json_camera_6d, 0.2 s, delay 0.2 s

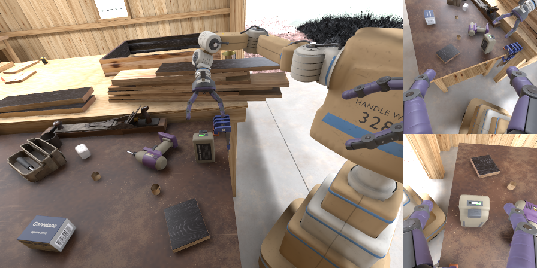R 14 -75 740, 4 97 -24, -100 6 6, 115, tips 0 -68 148, 0 64 149. L 259 -31 332, -64 28 72, 39 -69 61, 114, tips 0 67 147, 0 -64 148. Camera 596, -10 -78 -62
{"right": {"position": [0.014, -0.075, 0.740], "rotation": [-0.075, -0.237, -0.969, -0.996, 0.059, 0.063], "gripper": 0.115, "thumb": [0.000, -0.068, 0.148], "index": [0.000, 0.064, 0.149]}, "left": {"position": [0.259, -0.031, 0.332], "rotation": [-0.661, -0.673, -0.332, 0.391, -0.686, 0.614], "gripper": 0.114, "thumb": [0.000, 0.067, 0.147], "index": [0.000, -0.064, 0.148]}}

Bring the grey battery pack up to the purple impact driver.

{"right": {"position": [0.004, -0.046, 0.768], "rotation": [-0.091, -0.130, -0.987, -0.994, 0.064, 0.083], "gripper": 0.125, "thumb": [0.000, -0.072, 0.146], "index": [0.000, 0.070, 0.147]}, "left": {"position": [0.252, -0.018, 0.347], "rotation": [-0.659, -0.706, -0.259, 0.414, -0.628, 0.659], "gripper": 0.122, "thumb": [0.000, 0.069, 0.146], "index": [0.000, -0.069, 0.146]}}
